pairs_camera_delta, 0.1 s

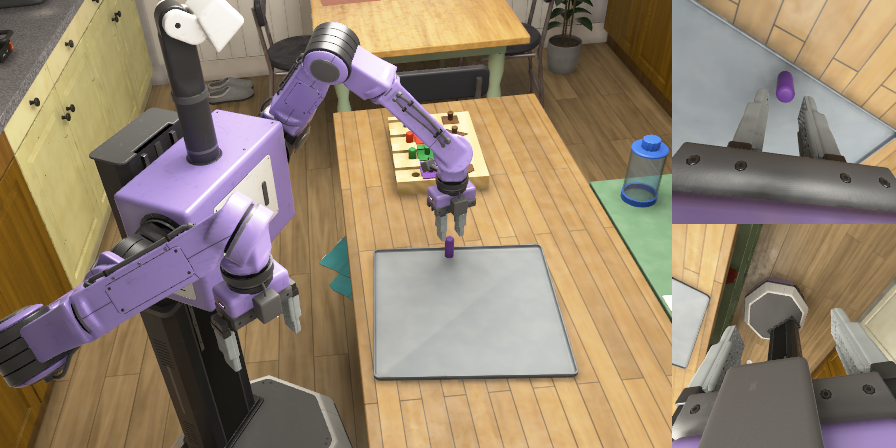R -105 168 999, 8 78 62, -77 44 -46, 94. L 258 16 1560, 8 78 62, 94 -26 21, 33. Base. Camera 1082, -8 -78 -62

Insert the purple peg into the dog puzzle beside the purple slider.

R: position x=+1 y=-1 z=+0 rotation rx=-0.1 ry=+0.0 rz=+0.0 | L: position x=+1 y=+14 z=+16 rotation rx=+0.0 ry=+0.0 rz=-0.1
